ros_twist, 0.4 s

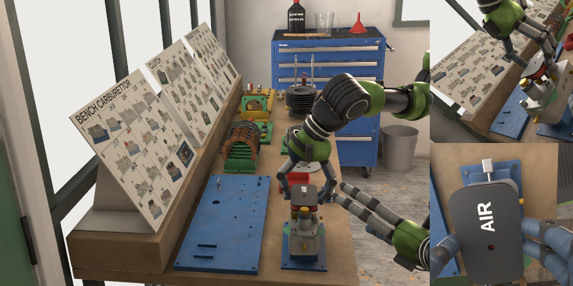R 436 -42 109, 0 0 -100, -98 21 0, 53, tips 0 -46 145, 12 25 147, -12 25 146. L 380 136 163, 56 -83 6, -51 -40 -76, 126, tips 0 75 145, 12 -74 147, -12 -74 147. Base. Camera 622 869 608, 1 -93 -37, -100 1 -6

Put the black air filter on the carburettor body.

right_twist: {linear: {x: 0.000, y: -0.001, z: -0.011}, angular: {x: 0.00, y: 0.00, z: 0.00}}
right_gripper: {position: 0.039}
right_thumb: {thumb_x: 0.000, thumb_y: 0.000, thumb_z: 0.000}
right_index: {index_x: 0.000, index_y: 0.000, index_z: 0.000}
right_middle: {middle_x: 0.000, middle_y: 0.000, middle_z: 0.000}
left_twist: {linear: {x: 0.000, y: 0.000, z: 0.000}, angular: {x: 0.00, y: 0.00, z: 0.00}}
left_gripper: {position: 0.126}
left_thumb: {thumb_x: 0.000, thumb_y: 0.000, thumb_z: 0.000}
left_index: {index_x: 0.000, index_y: 0.000, index_z: 0.000}
left_middle: {middle_x: 0.000, middle_y: 0.000, middle_z: 0.000}
cmd_vel: {linear: {x: 0.000, y: 0.000}, angular: {z: 0.000}}
